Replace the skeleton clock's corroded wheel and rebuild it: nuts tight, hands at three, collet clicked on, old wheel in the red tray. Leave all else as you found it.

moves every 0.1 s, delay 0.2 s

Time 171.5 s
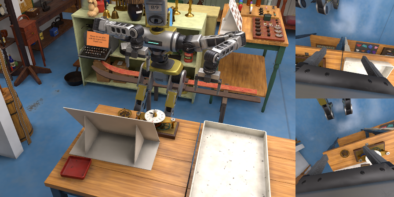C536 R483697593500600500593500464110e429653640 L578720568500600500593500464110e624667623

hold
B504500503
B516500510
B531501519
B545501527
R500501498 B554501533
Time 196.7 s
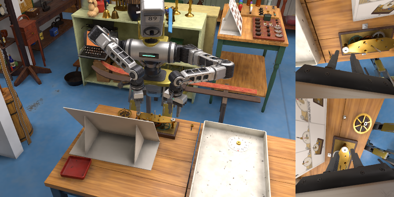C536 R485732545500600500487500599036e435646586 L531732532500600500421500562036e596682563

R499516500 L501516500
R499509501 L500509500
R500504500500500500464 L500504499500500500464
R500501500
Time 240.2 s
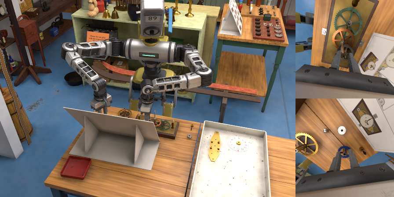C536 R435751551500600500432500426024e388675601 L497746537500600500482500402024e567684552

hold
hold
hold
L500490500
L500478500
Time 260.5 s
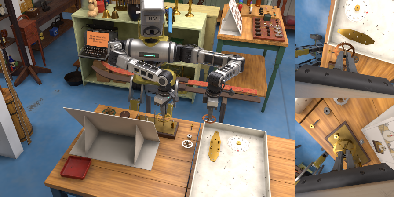C536 R518732536500600500437500422010e457671574 L575723520500600500482500402011e614682579

R500506500
R500506500
R500505500
R500505500
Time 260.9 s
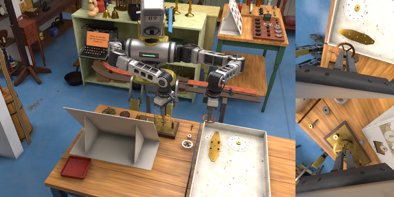C536 R518734536500600500437500422010e457672574 L575723520500600500482500402011e614682579

R500505500
R500506500
R500506500
R500506500
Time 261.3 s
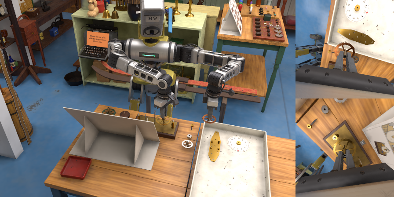C536 R518737536500600500437500422010e457673573 L575723520500600500482500402011e614682579

R500505500
R500505501
R500505501
R500506500
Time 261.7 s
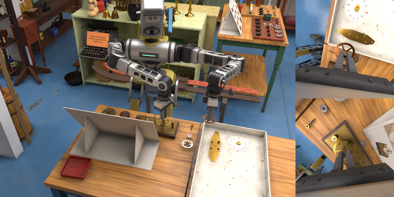C536 R518739536500600500437500422010e457674573 L575723520500600500482500402011e614682579

R500506500
R500505500
R500505500
R500506500
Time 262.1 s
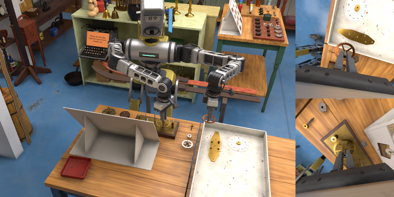C536 R518742536500600500437500422010e457676573 L575723520500600500482500402011e614682579

R500506500
R500505500
R500505500500500500514
R500504500
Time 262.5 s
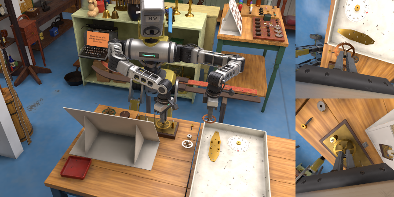C536 R518744536500600500437500422010e458677573 L575723520500600500482500402011e614682579

hold
hold
hold
hold
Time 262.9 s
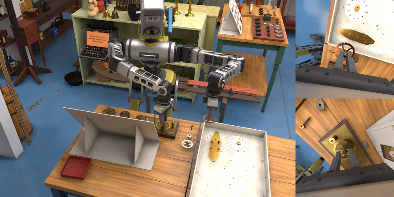C536 R518746536500600500437500422024e458677572 L575723520500600500482500402011e614682579

R500489500
R500476500 L498499501
R499462500 L489497504
R498456500 L477494507
R488463503 L463490510
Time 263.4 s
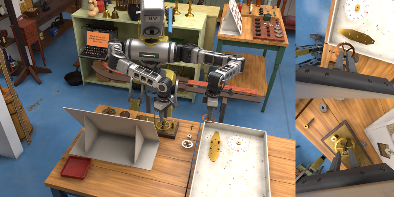C536 R518736536500600500437500422024e457673573 L573722521500600500482500402011e614682579

R476475505e476479505 L453488513
R462485507500501500500e462482505 L448488515
R454492509 L448488516
R450496510 L448489516e474487481
